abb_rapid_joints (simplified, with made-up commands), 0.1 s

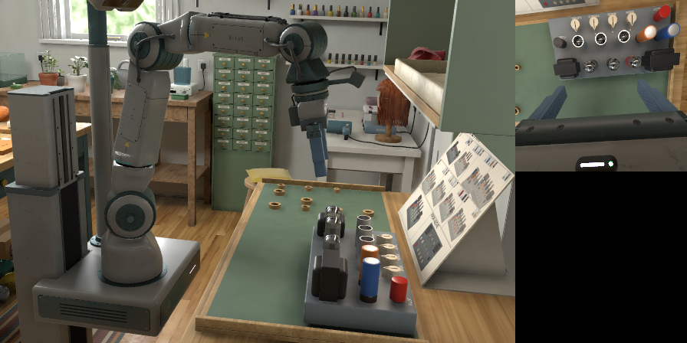R joints -22 6 -45 88 9 77 -24, 502 -129 238, 21 1 -98, 3 -100 -1, 110. Torso joints 363. Base. Camera 545 -1118 496, -16 95 -28, 98 17 4
MoveAbsJ [-22.1,5.5,-44.5,87.7,9.3,77.1,-24.5], v10, fine, tool0;
g_MoveTo 109.5;
Set_torso [363.0];
Set_base [0.0,0.0,0.0];

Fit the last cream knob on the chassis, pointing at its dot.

Stop;
